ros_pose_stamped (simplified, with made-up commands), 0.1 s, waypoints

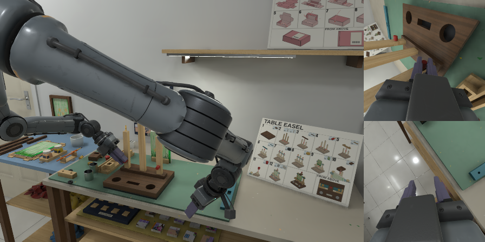R 512 -233 101, 0 53 -85, 100 0 -1, 49. L 534 244 101, 40 -58 -70, -33 63 -71, 15. Base. Camera 3 -685 605, 67 68 -29, 71 -70 0
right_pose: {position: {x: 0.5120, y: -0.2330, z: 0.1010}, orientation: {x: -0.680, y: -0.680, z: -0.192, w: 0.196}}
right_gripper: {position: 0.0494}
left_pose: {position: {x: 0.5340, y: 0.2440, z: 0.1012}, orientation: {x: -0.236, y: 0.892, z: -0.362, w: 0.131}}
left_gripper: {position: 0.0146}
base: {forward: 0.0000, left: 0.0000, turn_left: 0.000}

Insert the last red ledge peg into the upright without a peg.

right_pose: {position: {x: 0.5114, y: -0.2320, z: 0.1006}, orientation: {x: -0.680, y: -0.680, z: -0.195, w: 0.193}}
left_pose: {position: {x: 0.5331, y: 0.2429, z: 0.1011}, orientation: {x: -0.235, y: 0.894, z: -0.358, w: 0.133}}
left_gripper: {position: 0.0286}
base: {forward: 0.0001, left: 0.0001, turn_left: 0.000}
